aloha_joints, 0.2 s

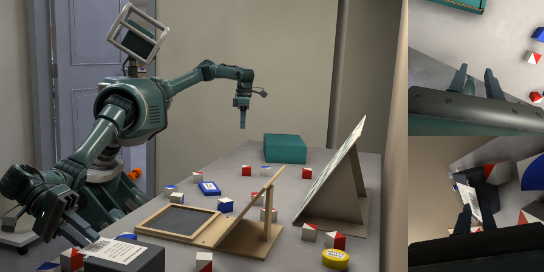R joints -22 54 91 55 -102 80 -153, 188 -830 841, 85 -24 -47, -45 14 -88, 20. L joints 119 41 -108 100 112 -88 57, 453 182 923, 0 0 -100, 2 -100 0, 34. Torso joints 245. Base. Camera 504 -1579 1218, -12 97 -19, 99 13 3
[2.078, 0.719, -1.887, 1.753, 1.949, -1.534, 0.989, 0.31, -0.379, 0.936, 1.595, 0.963, -1.776, 1.403, -2.673, 0.18, 0.245, 0.000, 0.000, 0.000]

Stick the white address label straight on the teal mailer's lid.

[2.078, 0.716, -1.886, 1.748, 1.950, -1.536, 0.988, 0.31, -0.352, 0.948, 1.597, 0.957, -1.805, 1.415, -2.670, 0.00, 0.244, 0.000, 0.000, -0.001]
